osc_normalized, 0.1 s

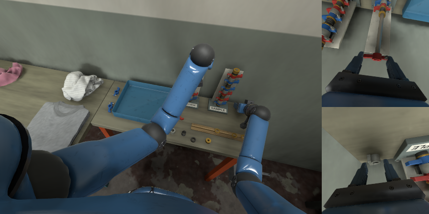R 705 -313 33, 70 4 -71, -6 100 0, 47. L 691 -25 294, 71 -4 -71, 6 100 0, 67. Base. Camera 101 17 756, 56 13 -82, 23 -97 0

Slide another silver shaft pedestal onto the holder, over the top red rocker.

[0.000, 0.003, -0.028, 0.000, 0.000, 0.000, -0.01, -0.001, -0.001, -0.076, 0.000, 0.000, 0.000, -0.26, 0.000, 0.000, 0.000]
